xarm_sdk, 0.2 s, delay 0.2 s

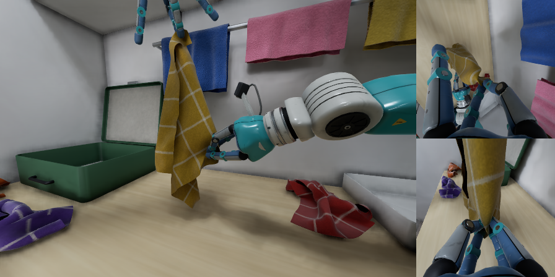R 485 18 985, 47 79 -41, 47 -61 -64, 0, tips 0 -3 123, 7 0 128, 0 9 126, -5 0 127. L 503 91 1241, 54 -19 -82, 81 39 44, 0, tips 0 3 124, 85 0 118, 0 -7 127, -83 0 119. Base. Head 4 8. Camera 170 6 1058, 99 7 -14, 7 -100 0
right.set_servo_cartesian([484.8, 18.0, 985.1, -122.3, -40.7, -8.3])
right.set_gripper_position(0)
right.move_thumb(0.0, -3.4, 123.0)
right.move_index(7.2, 0.0, 127.6)
right.move_middle(0.0, 9.3, 126.0)
right.move_ring(-5.4, 0.0, 127.3)
left.set_servo_cartesian([503.4, 91.1, 1241.0, 151.8, 21.6, 104.8])
left.set_gripper_position(0)
left.move_thumb(0.0, 3.3, 124.2)
left.move_index(84.6, 0.0, 117.8)
left.move_middle(0.0, -6.8, 127.2)
left.move_ring(-83.0, 0.0, 118.8)
base.move(0.0, 0.0, 0.0)
head.move(4.0, 8.0)

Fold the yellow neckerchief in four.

right.set_servo_cartesian([480.3, -4.6, 1001.3, -132.5, -38.8, 1.0])
right.move_thumb(0.0, 24.9, 99.1)
right.move_index(-39.4, 0.0, 84.1)
right.move_middle(0.0, -31.4, 84.6)
right.move_ring(40.9, 0.0, 83.0)
left.set_servo_cartesian([496.4, 101.9, 1231.3, 153.1, 20.1, 104.0])
left.move_thumb(0.0, -27.1, 99.3)
left.move_index(84.6, 0.0, 117.9)
left.move_middle(0.0, 38.6, 84.0)
left.move_ring(-84.5, 0.0, 117.2)
